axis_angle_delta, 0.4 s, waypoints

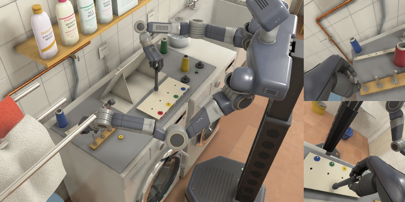R 535 -53 208, 0 0 -100, -88 47 0, 9, tips 16 36 124, 23 60 125, 5 59 125, -10 43 56, -22 42 51. L 677 405 133, 4 -21 -98, -100 4 -5, 8, tips 15 -30 124, 15 -63 126, 6 -44 74, -10 -41 66, -21 -39 60. Base. Camera 68 1162 1229, 27 -66 -70, -93 -38 0

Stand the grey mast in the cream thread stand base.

right position: 0.0 -0.1 -0.5; rotation: -0.12 0.12 0.99 0.5; gripper: 0.0; thumb: 0.2 2.0 -0.7; index: -0.1 -0.9 -0.3; middle: 0.0 -1.1 -0.6; ring: 0.0 0.0 0.0; little: 0.1 -0.1 0.1
left position: 0.0 0.0 0.0; gripper: 0.8; thumb: 0.0 0.0 0.0; index: 0.0 0.0 0.0; middle: 0.0 0.0 0.0; ring: 0.0 0.0 0.0; little: 0.0 0.0 0.0
base: 0.0 0.0 0.0
